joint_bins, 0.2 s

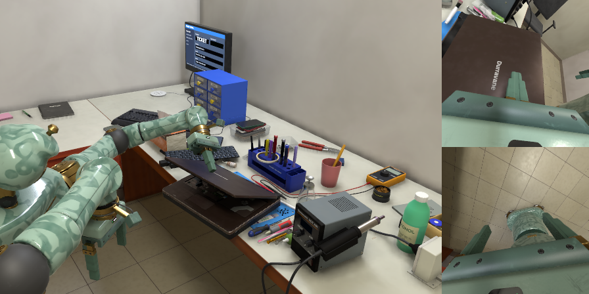R joints 146 4 -86 106 -93 106 -111, 409 51 138, 0 0 -100, 0 -100 0, 110. L joints -39 79 82 81 -76 102 -67, 509 536 136, 51 -67 -54, -51 -74 44, 0. Torso joints 64. Camera 838 -582 766, -24 87 -43, 96 27 2

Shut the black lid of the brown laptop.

128 128 128 127 128 128 128 255 127 127 119 127 133 122 120 0 128
